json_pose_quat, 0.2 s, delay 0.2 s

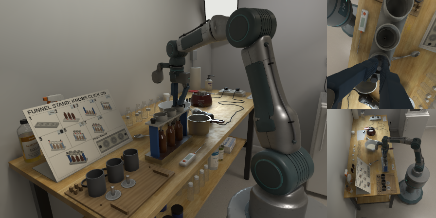R 495 -241 211, 4 0 -100, 100 -5 4, 10. Base. Camera 29 628 484, 50 -81 -29, -86 -52 -4
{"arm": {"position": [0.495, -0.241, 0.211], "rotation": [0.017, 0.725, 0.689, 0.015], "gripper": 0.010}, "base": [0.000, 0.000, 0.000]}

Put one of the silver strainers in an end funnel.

{"arm": {"position": [0.496, -0.242, 0.202], "gripper": 0.000}}
